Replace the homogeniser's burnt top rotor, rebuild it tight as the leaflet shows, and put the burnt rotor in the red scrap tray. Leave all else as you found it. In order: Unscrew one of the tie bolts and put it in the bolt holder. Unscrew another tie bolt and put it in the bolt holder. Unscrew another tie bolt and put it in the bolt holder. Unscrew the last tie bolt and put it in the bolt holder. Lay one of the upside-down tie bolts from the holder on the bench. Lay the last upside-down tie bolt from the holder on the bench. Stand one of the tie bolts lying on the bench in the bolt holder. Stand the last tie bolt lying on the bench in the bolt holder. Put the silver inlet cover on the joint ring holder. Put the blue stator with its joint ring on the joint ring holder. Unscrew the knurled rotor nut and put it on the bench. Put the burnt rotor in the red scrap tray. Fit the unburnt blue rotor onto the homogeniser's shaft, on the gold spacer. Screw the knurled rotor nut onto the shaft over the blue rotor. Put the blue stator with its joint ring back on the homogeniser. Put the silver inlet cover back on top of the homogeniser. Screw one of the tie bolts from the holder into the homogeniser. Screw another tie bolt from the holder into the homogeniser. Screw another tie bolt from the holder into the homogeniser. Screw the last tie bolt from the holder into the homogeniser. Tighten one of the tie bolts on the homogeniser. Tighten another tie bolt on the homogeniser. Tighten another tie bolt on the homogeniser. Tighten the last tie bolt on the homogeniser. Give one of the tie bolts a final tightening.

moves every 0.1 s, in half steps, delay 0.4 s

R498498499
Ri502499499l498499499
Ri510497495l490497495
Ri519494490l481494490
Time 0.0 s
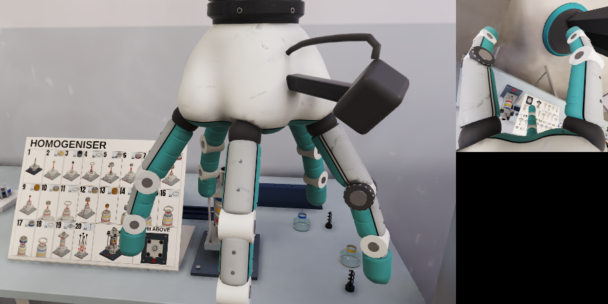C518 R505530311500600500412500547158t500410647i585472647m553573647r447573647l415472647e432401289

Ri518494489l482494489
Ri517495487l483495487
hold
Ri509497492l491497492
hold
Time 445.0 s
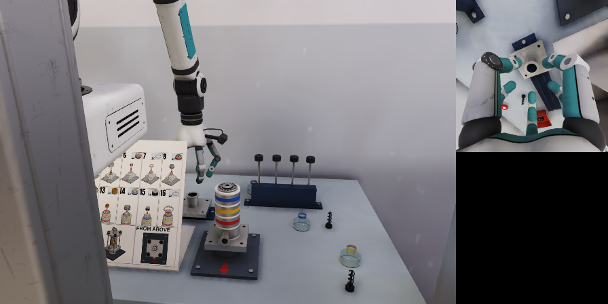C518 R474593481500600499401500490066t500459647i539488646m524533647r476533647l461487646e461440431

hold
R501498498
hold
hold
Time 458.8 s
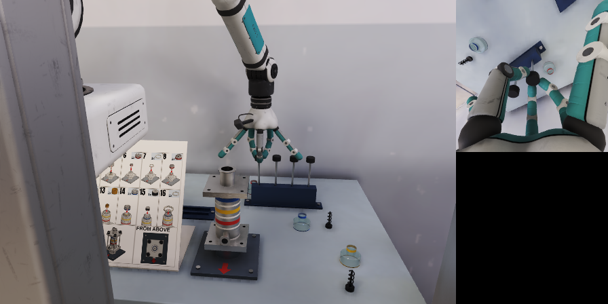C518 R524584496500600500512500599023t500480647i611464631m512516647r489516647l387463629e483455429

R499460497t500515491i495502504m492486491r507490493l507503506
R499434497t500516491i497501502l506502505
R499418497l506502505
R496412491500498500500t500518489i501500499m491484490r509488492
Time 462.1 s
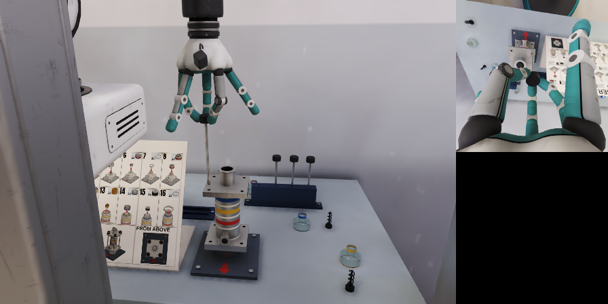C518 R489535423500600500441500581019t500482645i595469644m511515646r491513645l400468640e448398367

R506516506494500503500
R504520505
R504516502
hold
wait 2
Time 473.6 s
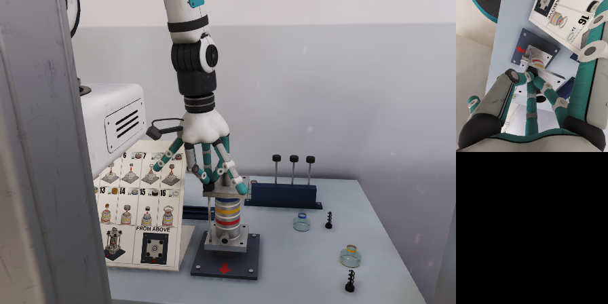C518 R489568423507600505567491574003t500492645i613464629m506508646r493508647l388464630e467409394

R500506500t500492504
R500494500499496502500t500491504r504504501
R500494500496462498500m499507502r502501500
R499496497495424497500t500497501m499499499r500497498
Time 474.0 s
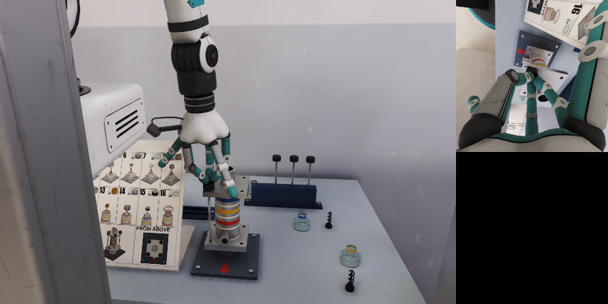C518 R489568423507600505570491571003t500492646i613464629m506508647r493509647l388464630e467409394

R499498497495414497500t500504498m499496498
R501498498497446496500t500505498m499495498
Rt500504498m499496498r501499499
Rt500502499
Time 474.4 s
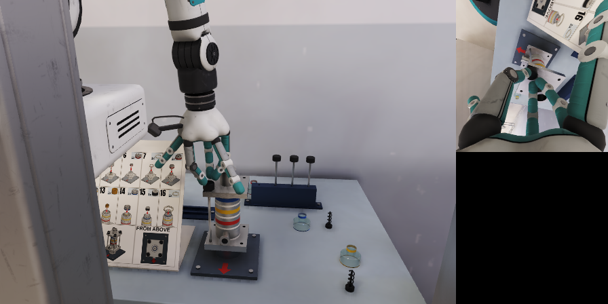C518 R489567423506600505555493583014t500484649i613464629m507514649r494512649l388464630e466409393

hold
R501500498500508500500
R501500498502524501500
R501500498502512501500
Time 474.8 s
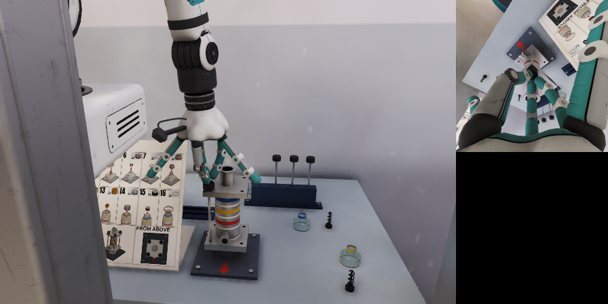C518 R489567423506600505525494597007t500489647i613464629m507509648r493508647l388463630e466408393

R499500497498462499500
R499500497495418497500
R501500498493402496500
R501498498494402494500
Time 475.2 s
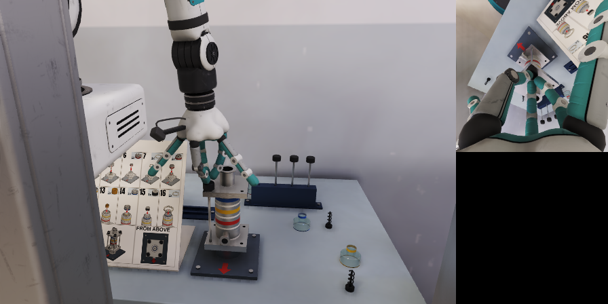C518 R489567423507600505534493594006t500489647i613464629m507509647r493508646l388463630e466409393

R501498498494402494500
R499500497494400494500
R501500498494400494500
R501500498494402494500
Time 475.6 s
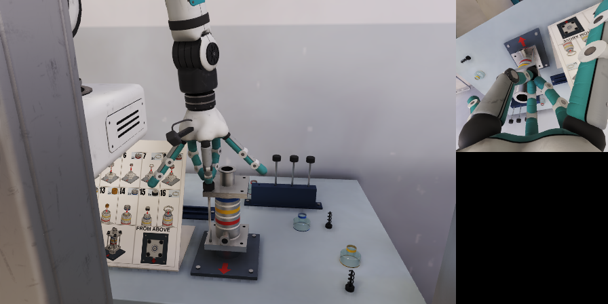C518 R489567423506600505478497597006t500489647i613464629m507509647r493508646l388463630e466409393

R501498498493402496500
R499498497493402496500
R501498498496400495500
R501500498496400495500
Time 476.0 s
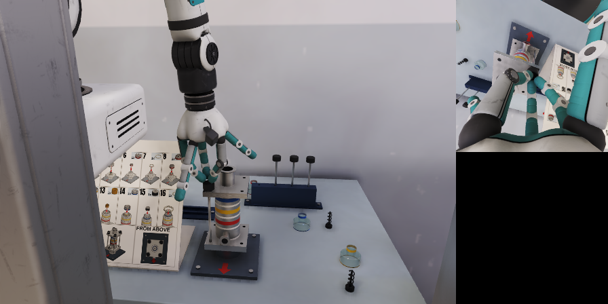C518 R489567423507600505413503550006t500489647i613464629m507509647r493508646l388463630e466409393

R501500498494402494500
R498504499495420497500
R498516499496458498500
R501520498500506500500
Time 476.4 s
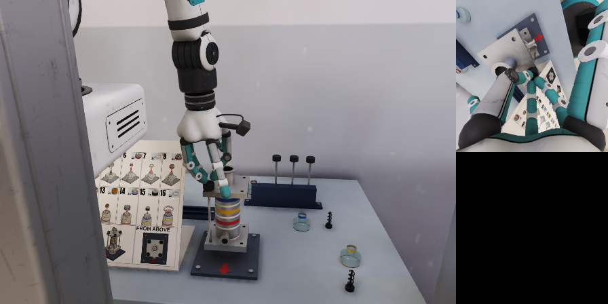C518 R489567423506600505403507478006t500489647i613464629m507509647r493508646l388463630e466409393

R504518502505556503500r501501501
R506518501507588504500
R504518500507600504500m499503502r501503502
R504518500506602506500
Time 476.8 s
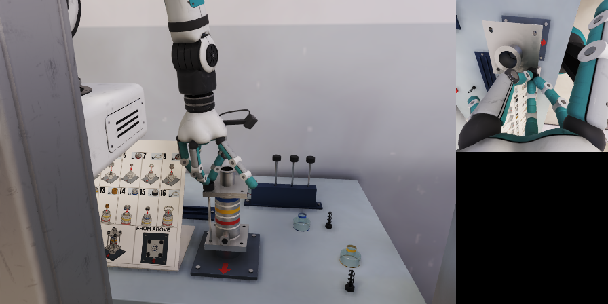C518 R489568422506600504417507445004t500489647i613464629m507507646r493507645l388463630e466409394

R505518498506602506500r502503502
R505518498506602506500m499504502r502504502
R504518497506602506500
R504518497506602506500m498504503
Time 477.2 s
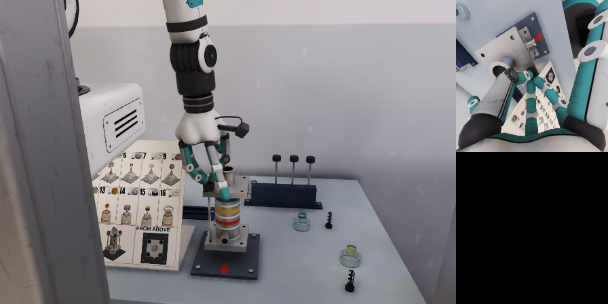C518 R489568423506600505401506513004t500489646i613464629m506507645r493507646l388463630e467409394

R502518496506602506500m498505503
R502518496506602506500
R502518496506602506500t500499501r500501500
R502518496505602507500m499506503
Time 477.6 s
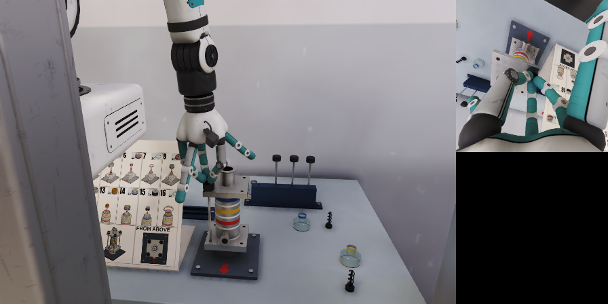C518 R489568423506600506429501570003t500490646i613464629m507507646r494508646l388463630e467409394

R502518496505602507500t500498502
R502518496504602505500
R502518496504602505500
R502518496504584505500t500496503
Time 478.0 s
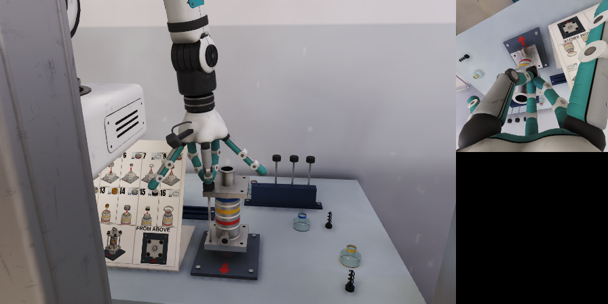C518 R489568423506600506503494600003t500491646i613464629m506508646r492508647l388463630e467409394

R502518496501544503500t500495503
R502518496500514500500
Rt500494503m500505502r502500499
Rt500493503m501505502r503500499
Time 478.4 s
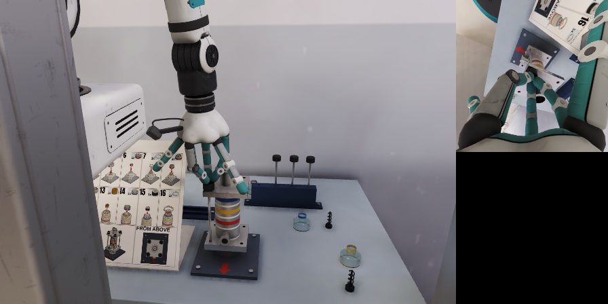C518 R489568423506600505562492578003t500492646i613464629m505508647r492509647l388463630e467409394

Rt500492503r502499499
R501512498
R502500496t500492504
R502492496497484501500t500491505r502500500
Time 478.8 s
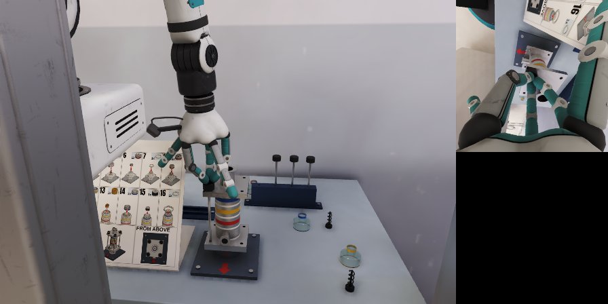C518 R489568423507600506570491571004t500492645i613464629m505509647r492509647l388463630e467409394

R499494497496446498500m500501500
R499498497496414495500t500499500m499497498r501500500
R499500497494402494500t500505497m499496498
R501498498494400494500
R501498498494402494500t500504498
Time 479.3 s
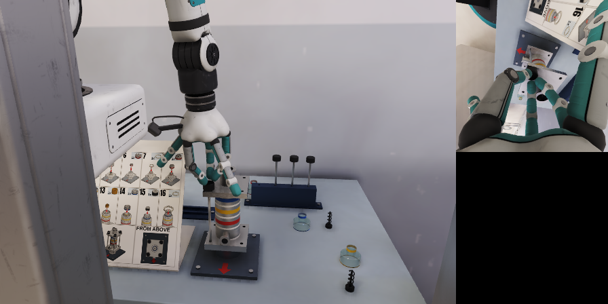C518 R489567423506600505556492582012t500484650i613464629m507513649r493509647l388463630e466409393

R501500498493402496500
R501500498493400496500
R501500498494400494500
R501498498494402494500
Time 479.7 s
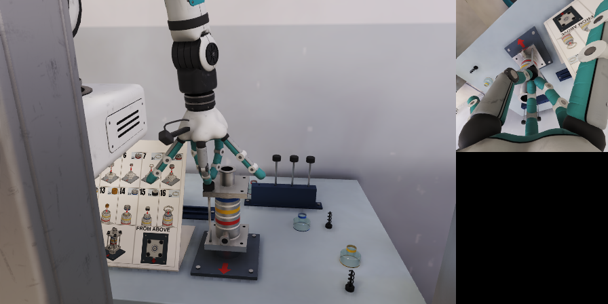C518 R489567423506600505487496599007t500489647i613464629m507510647r493508647l388463630e466409393

R499498497494402494500
R500500500494400494500
R501500498494400494500
R501500498494402494500
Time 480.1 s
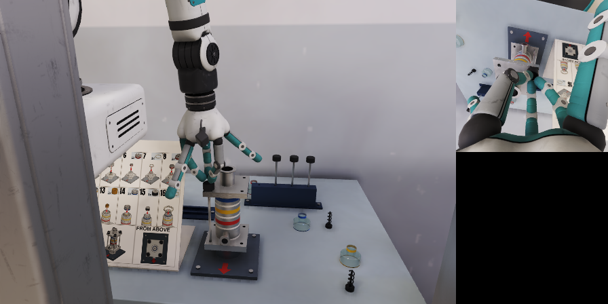C518 R489567423506600505424502565006t500489646i613464629m507510647r493508647l388463630e466409393

R499498497495402497500
R499500497493402496500
R501504498496418495500
R501516498498456499500
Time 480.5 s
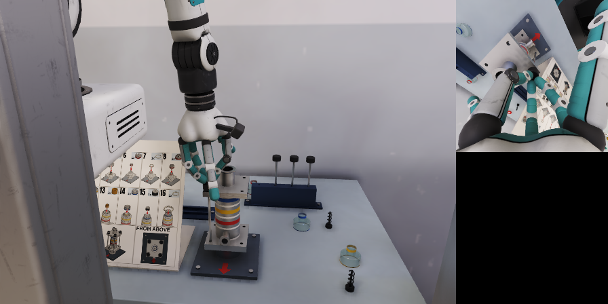C518 R489567423507600505400506506006t500489646i613464629m507509647r493508647l388463630e466409393

R501520498502506501500
R502518501504556502500
R504516502505588503500
R505516503506600506500r502504502
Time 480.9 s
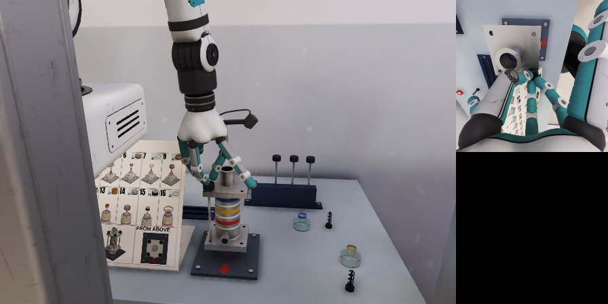C518 R489568423506600505417508445005t500489646i613464629m507508646r493507646l388463630e467409394

R504516500506602506500m499503502
R504516500506604506500r502505502
R505516498506604506500t500500501m499503503
R504516497506602506500m498504503r502505502
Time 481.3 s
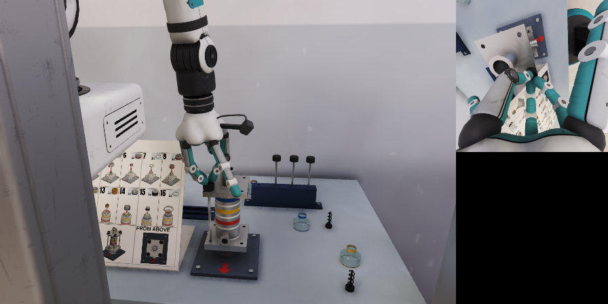C518 R489568423506600505400506494003t500490646i613464629m507507645r493506645l388463630e467409394

R504516497506602506500t500499501r501505502
R502518496504602505500t500498501m498505503r500502501
R501518498504602505500m498506502r500501500
R501518498507602504500m498507503r499500500
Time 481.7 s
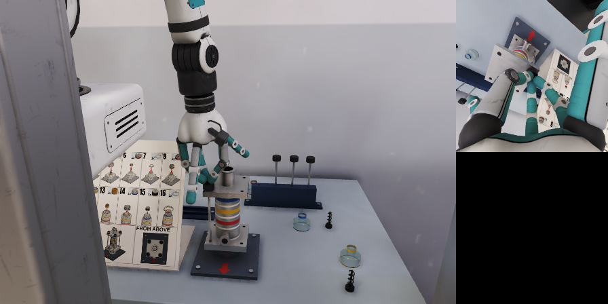C518 R489568423506600505423501563003t500491646i613464629m507506646r494508646l388463630e467409394

R502518496507602504500t500497502
R502518496506602506500t500496502m498508503
R502516496506602506500r501500500
R502516496506602506500t500495503
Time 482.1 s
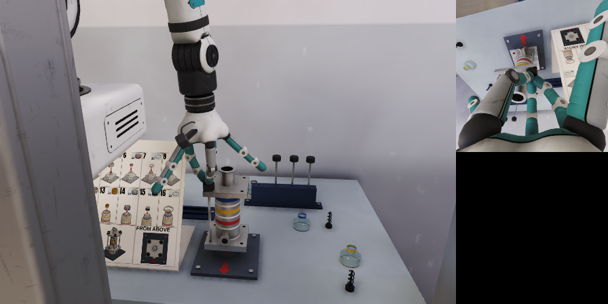C518 R489568423506600505476497597003t500491646i613464629m506506646r493508647l388463630e467409394

R502516496504582505500t500494503m498508503
R502516496501544503500r502500500
Rt500493504m498509503
R502516496499504502500t500493504
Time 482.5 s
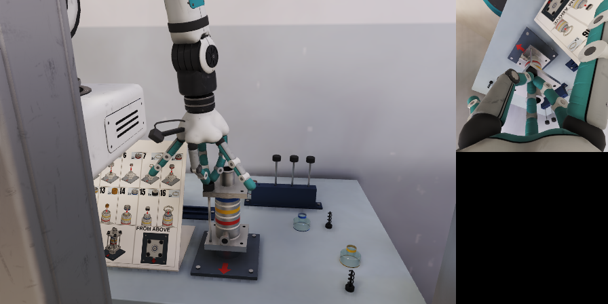C518 R489568423506600505555492583003t500492645i613464629m506507646r493509647l388463630e467409394

Rt500492504
Rm499510503r503499499
Rt500491504
R500512496
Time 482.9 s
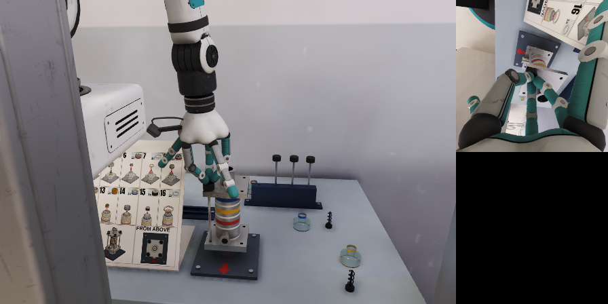C518 R489568423506600505570492571003t500492645i613464629m506507646r493509647l388463630e467409394

R500500496t500490505r503499500
R500494496498482499500
R499494497496444498500m500499499r502500499
R499496497496416495500t500502499m499494497r500500499
R501498498494404494500t500506497m499494498
